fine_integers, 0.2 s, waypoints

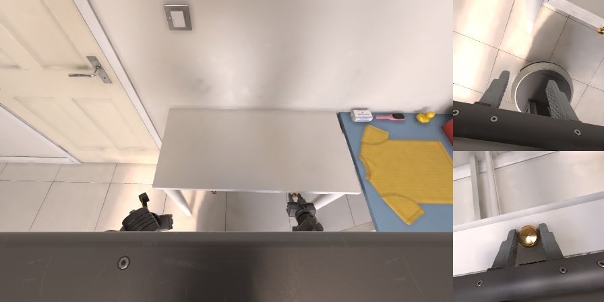R 407 -330 684, 81 -3 -59, 3 100 0, 34. L 253 238 862, 20 5 -98, 13 -99 -3, 59. Base. Head 0 60. Camera 118 -1 1624, 50 0 -87, 0 -100 0
40726,-32978,68357,358,21985,-178,3419,25263,23849,86222,-30773,-1948,-3208,5920,0,0,0,-5,10463

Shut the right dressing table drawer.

41125,-32779,68538,503,21900,-129,130,25218,23885,86217,-30780,-1950,-3215,5920,-6,-3,0,2,10461
